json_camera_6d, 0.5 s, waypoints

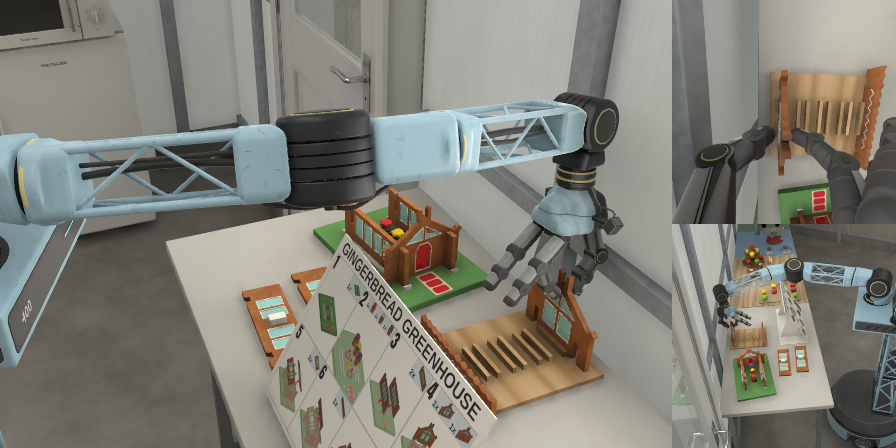R 380 101 1267, 1 93 36, -93 14 -34, 19, tips 0 -24 176, 30 124 157, 0 18 178, -30 124 157. Camera 879, -2 -86 -52
{"arm": {"position": [0.380, 0.101, 1.267], "rotation": [0.367, 0.334, -0.868, -0.930, 0.143, -0.338], "gripper": 0.019, "thumb": [0.000, -0.024, 0.176], "index": [0.030, 0.124, 0.157], "middle": [0.000, 0.018, 0.178], "ring": [-0.030, 0.124, 0.157]}}

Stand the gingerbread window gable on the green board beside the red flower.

{"arm": {"position": [0.380, 0.103, 1.268], "rotation": [0.367, 0.334, -0.868, -0.930, 0.145, -0.338], "gripper": 0.000, "thumb": [0.000, -0.015, 0.176], "index": [0.030, 0.125, 0.158], "middle": [0.000, 0.009, 0.178], "ring": [-0.030, 0.124, 0.157]}}
